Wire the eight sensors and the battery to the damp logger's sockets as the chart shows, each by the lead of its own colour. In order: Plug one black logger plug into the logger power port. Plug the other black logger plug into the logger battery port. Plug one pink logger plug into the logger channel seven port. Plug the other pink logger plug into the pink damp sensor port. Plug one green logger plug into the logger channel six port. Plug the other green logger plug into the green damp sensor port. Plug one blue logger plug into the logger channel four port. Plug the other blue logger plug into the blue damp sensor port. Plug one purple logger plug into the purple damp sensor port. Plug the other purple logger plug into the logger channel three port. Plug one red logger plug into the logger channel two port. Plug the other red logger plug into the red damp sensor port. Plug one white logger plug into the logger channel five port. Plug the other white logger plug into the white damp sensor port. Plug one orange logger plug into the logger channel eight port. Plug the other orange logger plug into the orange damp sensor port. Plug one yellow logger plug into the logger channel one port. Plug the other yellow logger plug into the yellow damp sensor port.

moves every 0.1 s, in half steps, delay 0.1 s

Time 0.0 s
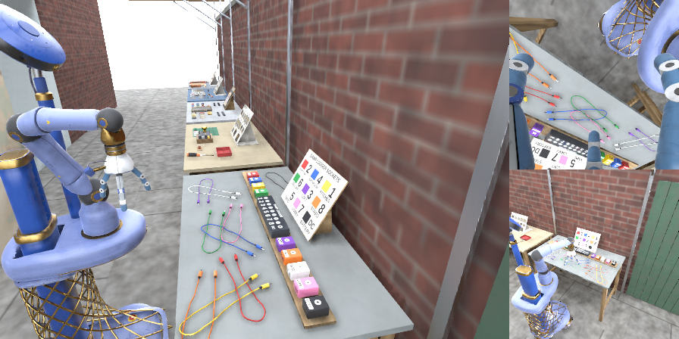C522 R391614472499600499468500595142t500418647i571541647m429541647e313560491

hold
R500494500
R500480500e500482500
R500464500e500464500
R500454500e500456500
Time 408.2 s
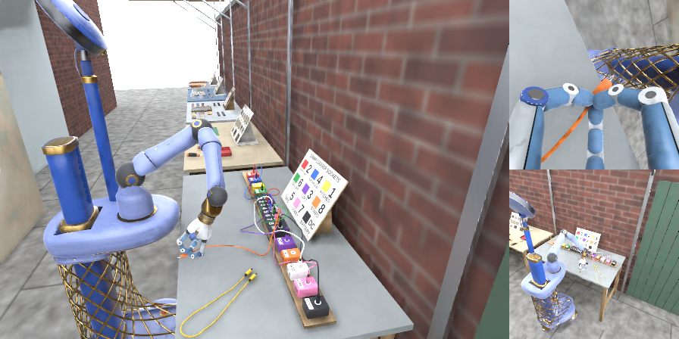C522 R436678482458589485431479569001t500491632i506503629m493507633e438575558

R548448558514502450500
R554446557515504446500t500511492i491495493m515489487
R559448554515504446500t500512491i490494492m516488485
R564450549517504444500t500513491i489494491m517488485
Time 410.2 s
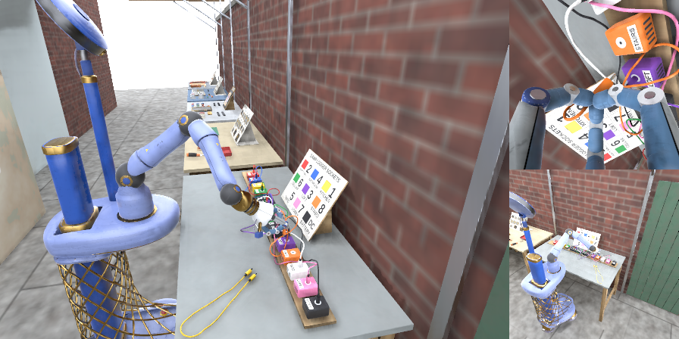C522 R527660485574565519448536578000t500492633i506503630m493507634e443574528

R529548497
R516536501
R510524502t500513490i489494491m516488484
R504512503t500511492i491494493m515488487
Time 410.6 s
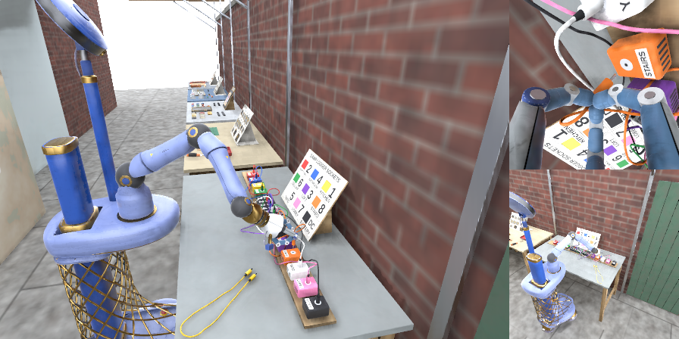C522 R533668485574565518449536578000t500492633i506503630m493507634e447581527

Rt500510493i492495494m514489488
hold
Rt500511492
hold
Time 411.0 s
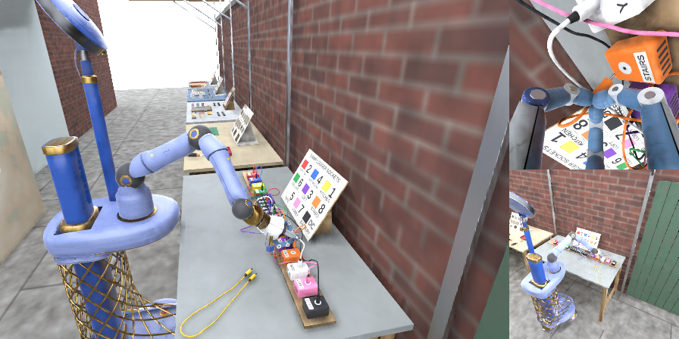C522 R533669485574565518449537578000t500492633i506503630m493507634e447581527

R496504499502500498500
R494508499507500497500
R494510497507500497500
R494512497507500497500
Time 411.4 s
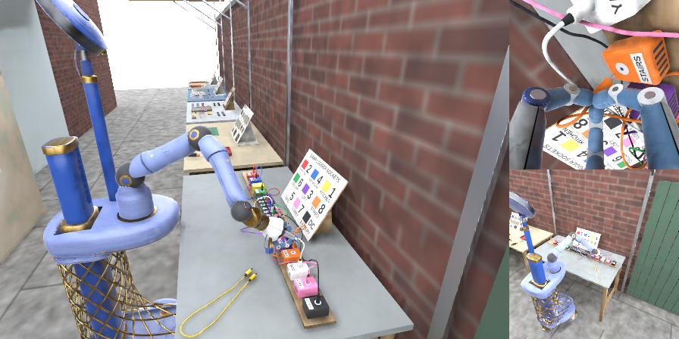C522 R533671485575563520450535579000t500492633i506503630m493507634e447582525

R496512499
R498512500
R500512500
R500512500
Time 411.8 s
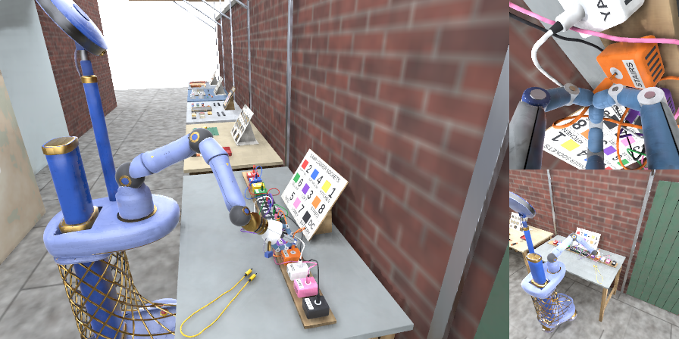C522 R532673485575562521450534580000t500492633i506503630m493507634e448584524

R500514500
R500518500i491495493m515489487
R500522500t500513490i489494491m516488484
R500524500t500514489i488493489m518487482
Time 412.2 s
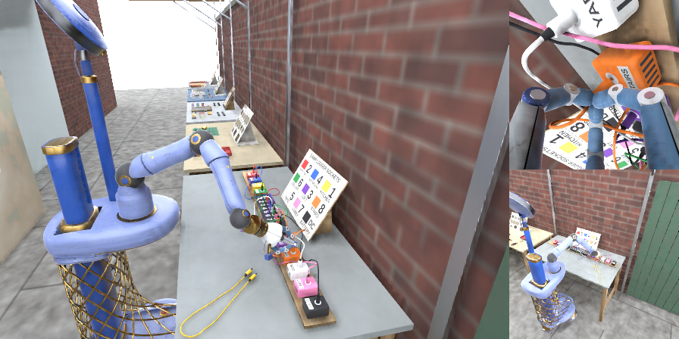C522 R532675485576562521450534580000t500492633i506503630m493507634e449585523

R500526500t500515489i487493489
R502522500m519487482
hold
hold
R500506500
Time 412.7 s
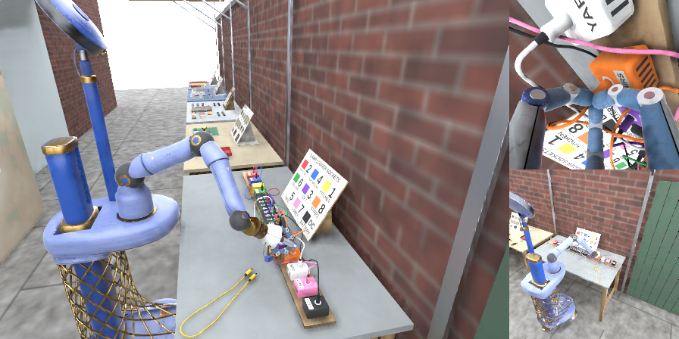C522 R532677485576561521450534580000t500492633i505503630m493506634e449586523

R500496500
R500494500t500510492i492495493m513490487
Rt500500496i501500499m502496494
Rt500493499i507504502m494500498
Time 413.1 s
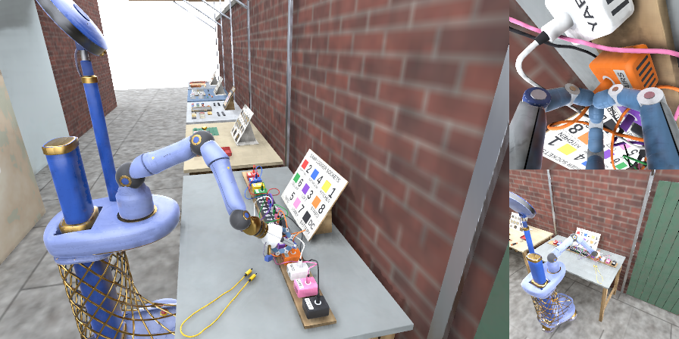C522 R532676485575562521450533580000t500492633i506504630m493507634e449586524

Rt500492500i507504503m493501499
Rm493501500
Rt500498500i503502501m495501500
Rm499500500
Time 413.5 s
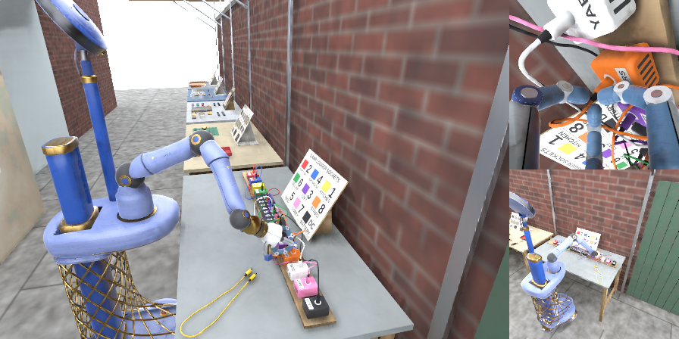C522 R532676485575562521450534580014t500484633i512507632m487507632e449585523

Rt500498500i503502500m498501500
Rt500495500i505503500m497503500
hold
hold
